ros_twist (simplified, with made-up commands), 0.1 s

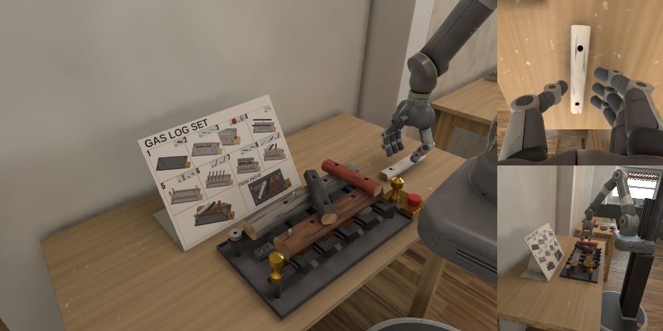R 381 -282 68, 3 0 -100, 99 -11 3, 45, tips 0 -35 176, 30 33 178, 0 33 178, -30 33 178. Base. Camera -3 698 644, 64 -54 -54, -67 -74 -6

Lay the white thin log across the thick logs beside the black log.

twist: {linear: {x: -0.004, y: 0.010, z: -0.091}, angular: {x: 0.00, y: 0.00, z: 0.00}}
gripper: {position: 0.045}
thumb: {thumb_x: 0.000, thumb_y: 0.000, thumb_z: 0.000}
index: {index_x: 0.000, index_y: 0.000, index_z: 0.000}
middle: {middle_x: 0.000, middle_y: 0.000, middle_z: 0.000}
ring: {ring_x: 0.000, ring_y: 0.000, ring_z: 0.000}
cmd_vel: {linear: {x: 0.000, y: 0.000}, angular: {z: 0.00}}
